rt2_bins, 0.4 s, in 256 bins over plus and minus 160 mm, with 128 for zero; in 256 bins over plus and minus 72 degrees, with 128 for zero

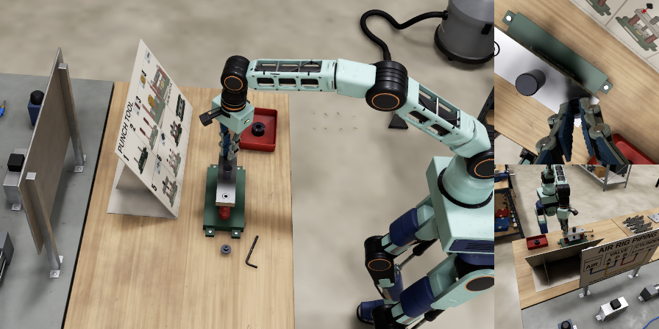R 676 -69 1045, 1 1 -100, 76 -65 0, 11. Base. Camera 739 1086 2410, -6 -63 -77, -100 0 8

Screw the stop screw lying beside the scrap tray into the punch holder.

0 128 128 128 128 128 128 207 128 128 128
